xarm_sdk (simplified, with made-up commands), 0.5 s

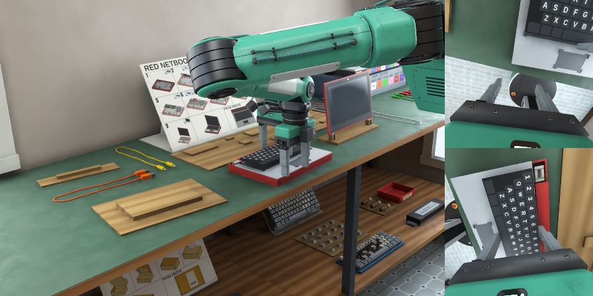R 522 158 51, 0 2 -100, 100 7 0, 83. L 370 253 62, -1 0 -100, 6 -100 0, 74. Base. Camera -464 1255 582, 70 -63 -34, -68 -74 -3
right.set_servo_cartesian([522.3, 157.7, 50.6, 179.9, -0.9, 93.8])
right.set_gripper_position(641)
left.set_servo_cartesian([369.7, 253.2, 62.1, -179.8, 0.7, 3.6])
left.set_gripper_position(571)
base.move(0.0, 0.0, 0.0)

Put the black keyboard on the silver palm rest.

right.set_servo_cartesian([520.4, 156.3, 46.6, 180.3, -0.3, 93.8])
right.set_gripper_position(573)
left.set_servo_cartesian([369.8, 253.2, 62.0, -179.8, 0.7, 3.6])
base.move(0.1, 0.1, 0.0)
